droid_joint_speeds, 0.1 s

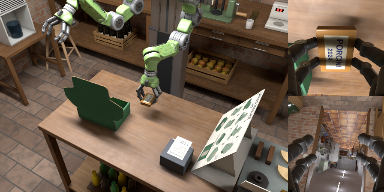R joints 14 -15 74 82 36 -109 -68, 604 -320 383, 77 -17 -61, 8 98 -17, 71, tips 18 -43 147, 18 44 147, -18 43 147, -18 -43 147. L joints -1 -23 69 64 43 -126 -39, 495 197 105, 14 2 -99, -11 99 1, 52, tips 19 34 146, 18 -34 146, -18 -34 146, -18 34 146. Torso joints 770. Base. Camera 1394 730 1071, -63 -39 -67, -53 85 -1

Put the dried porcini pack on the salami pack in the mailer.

[0.00, 0.00, 0.00, 0.00, 0.00, 0.00, 0.00, 0.43, 0.000, 0.000, 0.000, 0.000, 0.000, 0.000, 0.000, 0.000, 0.000, 0.000, 0.000, 0.000, -0.47, 0.63, -0.12, -0.52, -0.15, 0.09, 0.37, 0.70, 0.000, 0.000, 0.000, 0.000, 0.000, 0.000, 0.000, 0.000, 0.000, 0.000, 0.000, 0.000, 0.000, 0.000, 0.000, 0.00]
